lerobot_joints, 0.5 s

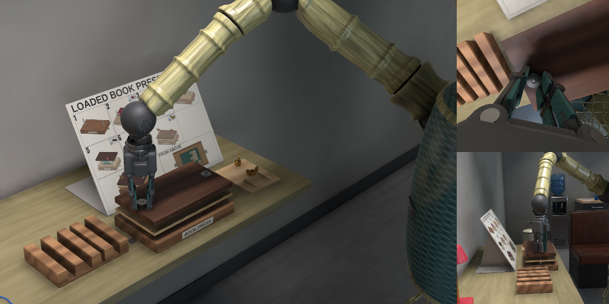R joints 126 22 27 89 -45 -52 -66, 835 -209 120, 0 0 -100, -99 -14 0, 25. Torso joints 616. Camera 629 1368 1139, -1 -87 -49, -100 0 3
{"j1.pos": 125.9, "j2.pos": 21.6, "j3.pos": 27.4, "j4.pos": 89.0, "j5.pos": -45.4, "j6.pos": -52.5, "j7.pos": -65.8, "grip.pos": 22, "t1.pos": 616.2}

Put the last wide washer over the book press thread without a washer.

{"j1.pos": 125.7, "j2.pos": 21.5, "j3.pos": 27.4, "j4.pos": 88.9, "j5.pos": -45.4, "j6.pos": -52.3, "j7.pos": -65.8, "grip.pos": 0, "t1.pos": 616.2}
